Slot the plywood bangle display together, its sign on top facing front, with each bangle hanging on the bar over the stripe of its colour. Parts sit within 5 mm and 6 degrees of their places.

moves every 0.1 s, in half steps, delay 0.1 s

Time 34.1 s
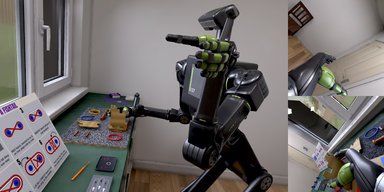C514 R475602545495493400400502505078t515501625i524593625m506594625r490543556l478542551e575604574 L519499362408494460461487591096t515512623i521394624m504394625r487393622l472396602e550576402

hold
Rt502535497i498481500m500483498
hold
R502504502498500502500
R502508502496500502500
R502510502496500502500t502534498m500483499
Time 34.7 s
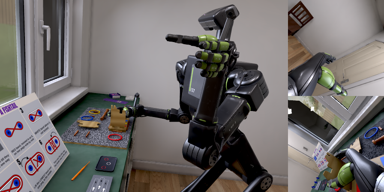C514 R475603545495492400400501505078t515501625i523593625m506594625r490543556l478542551e575604574 L519499362408494460461487591096t515512623i521394624m504394625r487393622l472396602e550576402

R502508502496500502500
hold
R500500500
hold
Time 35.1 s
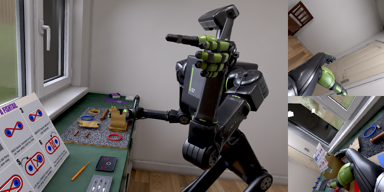C514 R475604546495490401400500505078t515501625i523593625m506594625r490543556l478542551e574604573 L519499362408494460461487591096t515512623i521394624m504394625r487393622l472396602e550576402

hold
Rt500517501i500491501m500492500
Rt499500500i499500500m500499500
Rt500498500i500502500m500502500
Rt500497500i500504500m500504500
Rt500494500i500508500m500508500r500499502l500499501
Rt500493499m500507500r500500504l501497503
Rt500496500r500499504l501498505
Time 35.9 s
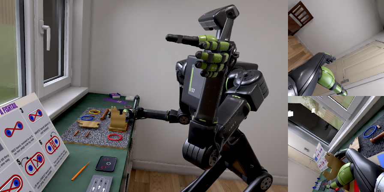C514 R475604546495490401400501505093t515494625i523601626m506600626r490542557l478541551e574604573 L519499362408494460461487591096t515512623i521394624m504394625r487393622l472396602e550576402

Rr500497504
R501494508r500497504l500500502
R502484520r500499505l500500502
R502474532
